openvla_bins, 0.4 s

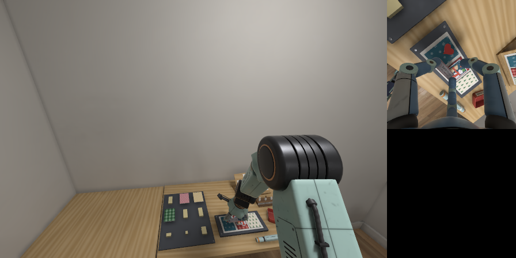R 206 448 707, -2 78 63, 85 -32 43, 46, tips 0 -32 147, 24 14 145, -27 18 147. Base. Camera 739, 0 -94 -34

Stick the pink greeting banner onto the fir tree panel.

197 139 140 128 130 128 56 128 128 128 128 128 128 128 128 128 128 128 128
